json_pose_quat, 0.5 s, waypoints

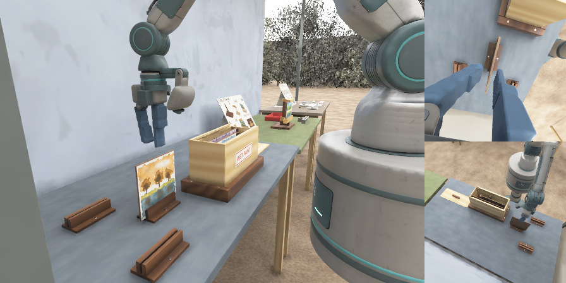R 571 -28 204, -1 0 -100, -94 35 0, 26. Base. Camera 315 571 370, 18 -95 -25, -98 -18 -1
{"arm": {"position": [0.571, -0.028, 0.204], "rotation": [0.003, 0.571, -0.821, -0.001], "gripper": 0.026}, "base": [0.000, 0.000, 0.000]}

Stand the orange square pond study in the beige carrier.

{"arm": {"position": [0.577, -0.027, 0.144], "rotation": [0.001, 0.591, -0.807, 0.003]}}
